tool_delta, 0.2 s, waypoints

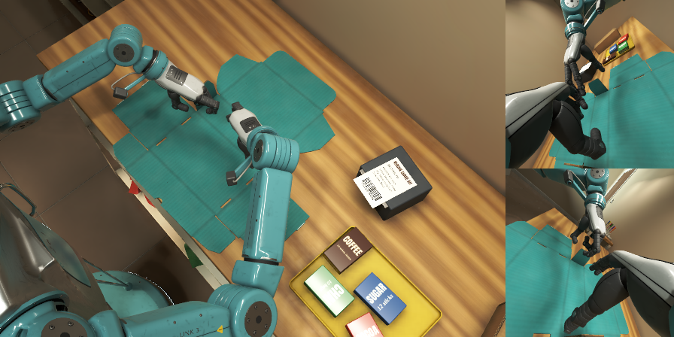R -39 969 528, -7 98 18, -37 -19 91, 96, tips 16 -12 123, 21 104 125, 4 104 125. L -138 981 606, 21 98 -7, -94 22 28, 28, tips 16 -17 107, 16 -77 107, 6 -43 75. Base. Camera 1858, -1 90 43, 100 2 0

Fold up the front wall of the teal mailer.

R506504508504501495483t500512501i500488501m500488500 L542513526502496483507t499505504i499495505m500500500 B500500500
